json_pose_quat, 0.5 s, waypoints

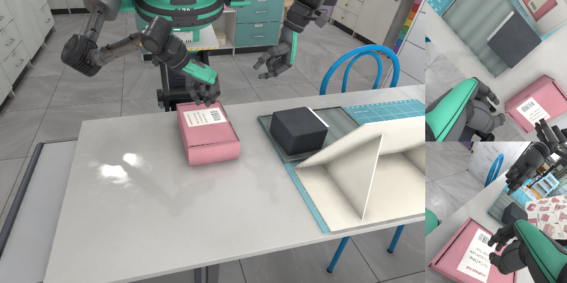R 484 1 875, 1 1 -100, -5 100 1, 8, tips 14 35 123, 27 58 127, 4 59 126, -10 41 61, -22 40 54. L 442 180 931, -1 -85 -53, 1 -53 85, 10, tips 15 -29 125, 15 -65 126, 7 -43 74, -10 -40 66, -21 -39 59. Base. Camera 1125 -108 1284, -74 16 -65, 20 98 2
{"right": {"position": [0.484, 0.001, 0.875], "rotation": [0.003, -0.026, 1.000, 0.004], "gripper": 0.008, "thumb": [0.014, 0.035, 0.123], "index": [0.027, 0.058, 0.127], "middle": [0.004, 0.059, 0.126], "ring": [-0.010, 0.041, 0.061], "little": [-0.022, 0.040, 0.054]}, "left": {"position": [0.442, 0.180, 0.931], "rotation": [0.487, 0.874, 0.003, -0.005], "gripper": 0.010, "thumb": [0.015, -0.029, 0.125], "index": [0.015, -0.065, 0.126], "middle": [0.007, -0.043, 0.074], "ring": [-0.010, -0.040, 0.066], "little": [-0.021, -0.039, 0.059]}, "base": [0.000, 0.000, 0.000]}

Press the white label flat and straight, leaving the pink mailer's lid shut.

{"right": {"position": [0.488, -0.112, 0.915], "rotation": [0.001, -0.026, 1.000, 0.003], "gripper": 0.022, "thumb": [0.015, 0.029, 0.124], "index": [0.025, 0.065, 0.126], "middle": [0.005, 0.066, 0.126], "ring": [-0.010, 0.041, 0.065], "little": [-0.021, 0.039, 0.059]}, "left": {"rotation": [0.486, 0.874, 0.003, -0.005], "index": [0.015, -0.064, 0.126], "middle": [0.007, -0.042, 0.073], "ring": [-0.010, -0.040, 0.065], "little": [-0.022, -0.040, 0.059]}}
